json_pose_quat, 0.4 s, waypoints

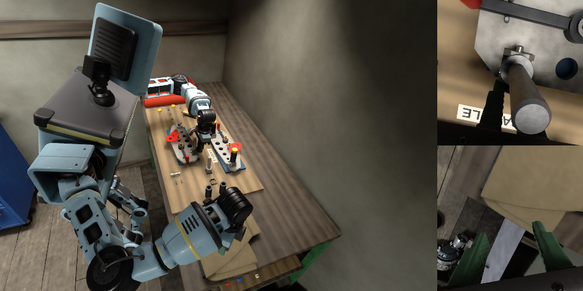R 509 -415 204, 0 0 -100, 52 86 0, 52. L 439 154 72, -13 -5 -99, -30 95 -1, 14. Base. Camera 401 -733 903, 11 74 -67, 99 -8 9
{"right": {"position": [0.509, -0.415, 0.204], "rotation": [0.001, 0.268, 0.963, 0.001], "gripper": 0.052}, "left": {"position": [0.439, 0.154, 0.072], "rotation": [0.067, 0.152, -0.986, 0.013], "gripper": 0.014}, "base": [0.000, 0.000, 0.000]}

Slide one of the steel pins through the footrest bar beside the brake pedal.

{"right": {"position": [0.508, -0.415, 0.204]}, "left": {"rotation": [0.068, 0.152, -0.986, 0.013], "gripper": 0.030}}
